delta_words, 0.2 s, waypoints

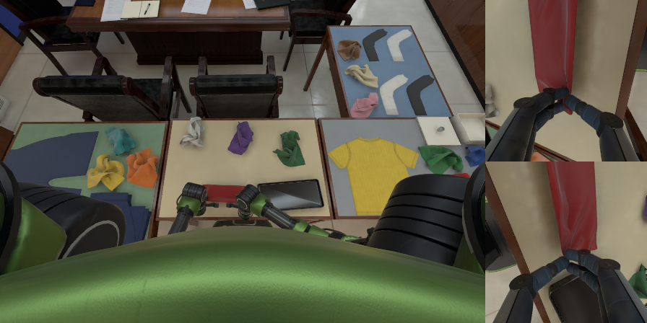R 15 968 160, 0 93 37, 10 -37 92, 0, tips 0 -5 142, 12 6 144, -12 7 144. L -189 968 175, -1 93 37, -10 37 -92, 0, tips 0 7 143, 12 -6 145, -12 -6 145. Base. Head 0 69. Camera 1808, 0 93 36, 100 0 0

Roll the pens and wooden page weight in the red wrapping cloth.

R down 17 near 6 tipnear 5t500506497i500495499m500496498 L right 1 down 17 near 6 tipnear 5t500493497i500506498m500505498
